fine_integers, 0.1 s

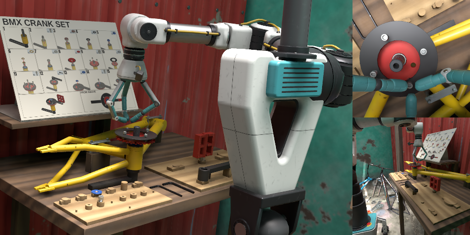R 584 -28 148, 0 0 -100, 76 66 0, 13, tips 0 -13 167, 11 6 167, -11 6 168. Base. Camera -675 800 531, 76 -61 -22, -60 -79 11
58429,-2817,14798,13037,28557,3,1271,0,-1255,16709,1119,626,16743,-1114,650,16771,0,0,0

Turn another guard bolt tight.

57548,-2068,14883,5069,30993,26,1276,0,-1272,16717,1055,614,16735,-1096,671,16757,1,6,0
